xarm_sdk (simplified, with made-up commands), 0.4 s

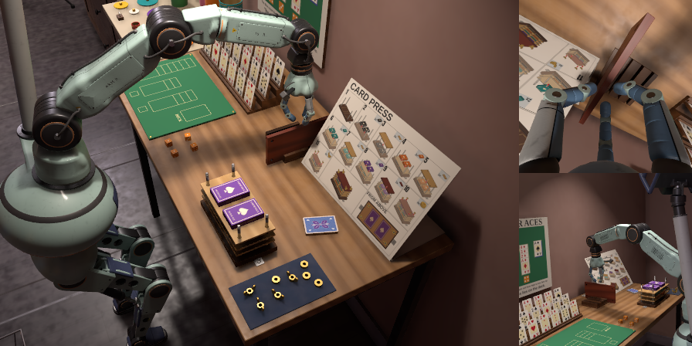R 607 -159 148, -1 -12 -99, 1 99 -12, 30, tips 0 -23 146, 19 11 147, -20 11 147. Base. Camera -27 -1146 1079, 32 63 -71, 89 -45 0
arm.set_servo_cartesian([606.7, -159.5, 147.8, -173.2, -0.6, 179.5])
arm.set_gripper_position(177)
arm.move_thumb(0.0, -23.2, 146.4)
arm.move_index(19.3, 11.2, 146.8)
arm.move_middle(-19.8, 11.3, 146.8)
base.move(0.0, 0.0, 0.0)

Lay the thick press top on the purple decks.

arm.set_servo_cartesian([607.0, -159.0, 140.9, -173.3, -0.4, 179.5])
arm.set_gripper_position(180)
arm.move_thumb(0.0, -23.1, 146.7)
arm.move_index(19.6, 11.3, 146.9)
arm.move_middle(-20.2, 11.4, 147.0)
base.move(0.2, 0.0, 0.0)
